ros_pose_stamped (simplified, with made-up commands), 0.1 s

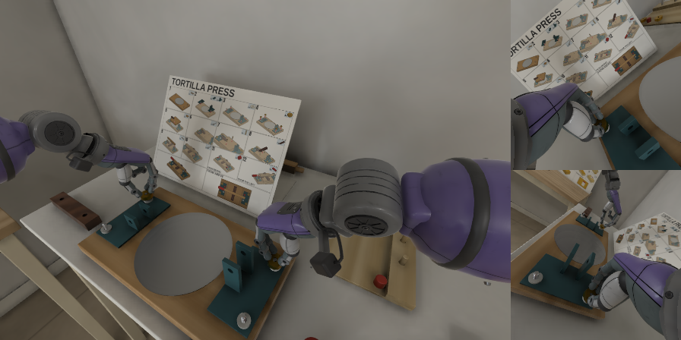R 428 48 70, 0 -1 -100, 44 90 -1, 11, tips 15 34 125, 23 60 125, 6 59 125, -10 40 66. L 525 396 71, -1 0 -100, -92 39 1, 11, tips 15 -33 125, 24 -60 126, 7 -60 125, -10 -40 66. Base. Camera 178 22 446, 78 20 -59, 25 -97 0
right_pose: {position: {x: 0.4279, y: 0.0478, z: 0.0703}, orientation: {x: 0.227, y: 0.974, z: -0.004, w: 0.000}}
right_gripper: {position: 0.0107}
right_thumb: {thumb_x: 0.0146, thumb_y: 0.0336, thumb_z: 0.1246}
right_index: {index_x: 0.0233, index_y: 0.0595, index_z: 0.1253}
right_middle: {middle_x: 0.0059, middle_y: 0.0592, middle_z: 0.1253}
right_ring: {ring_x: -0.0101, ring_y: 0.0402, ring_z: 0.0665}
left_pose: {position: {x: 0.5247, y: 0.3958, z: 0.0711}, orientation: {x: 0.552, y: -0.834, z: -0.003, w: 0.001}}
left_gripper: {position: 0.0113}
left_thumb: {thumb_x: 0.0146, thumb_y: -0.0335, thumb_z: 0.1246}
left_index: {index_x: 0.0242, index_y: -0.0597, index_z: 0.1257}
left_middle: {middle_x: 0.0065, middle_y: -0.0598, middle_z: 0.1253}
left_ring: {ring_x: -0.0097, ring_y: -0.0404, ring_z: 0.0658}
base: {forward: 0.0000, left: 0.0000, turn_left: 0.000}

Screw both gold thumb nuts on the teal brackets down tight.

right_pose: {position: {x: 0.4278, y: 0.0481, z: 0.0633}, orientation: {x: 0.291, y: 0.957, z: -0.002, w: -0.001}}
right_gripper: {position: 0.0110}
right_thumb: {thumb_x: 0.0147, thumb_y: 0.0335, thumb_z: 0.1248}
right_index: {index_x: 0.0235, index_y: 0.0604, index_z: 0.1253}
right_middle: {middle_x: 0.0056, middle_y: 0.0599, middle_z: 0.1248}
right_ring: {ring_x: -0.0100, ring_y: 0.0402, ring_z: 0.0667}
left_pose: {position: {x: 0.5248, y: 0.3959, z: 0.0650}, orientation: {x: 0.502, y: -0.865, z: -0.002, w: 0.003}}
left_gripper: {position: 0.0114}
left_thumb: {thumb_x: 0.0149, thumb_y: -0.0335, thumb_z: 0.1250}
left_index: {index_x: 0.0242, index_y: -0.0596, index_z: 0.1257}
left_middle: {middle_x: 0.0066, middle_y: -0.0596, middle_z: 0.1253}
left_ring: {ring_x: -0.0097, ring_y: -0.0399, ring_z: 0.0655}
base: {forward: 0.0001, left: -0.0001, turn_left: 0.000}
